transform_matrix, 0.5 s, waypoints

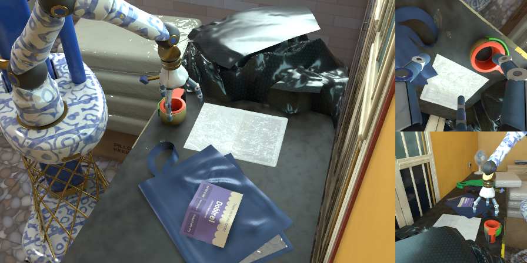R 218 403 120, 4 5 -100, -72 69 1, 128, tips 0 -72 146, 62 36 147, -62 36 147. Camera 1258 5 1071, -65 29 -70, 43 90 -2
matrix: -0.690 -0.723 0.042 0.218 -0.721 0.691 0.053 0.403 -0.067 0.007 -0.998 0.120; gripper: 0.128; thumb: 0.000 -0.072 0.146; index: 0.062 0.036 0.147; middle: -0.062 0.036 0.147

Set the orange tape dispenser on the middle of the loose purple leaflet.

matrix: -0.633 -0.774 0.007 0.155 -0.774 0.633 0.001 0.411 -0.006 -0.005 -1.000 0.115; thumb: 0.000 -0.073 0.147; index: 0.063 0.036 0.147; middle: -0.061 0.035 0.147
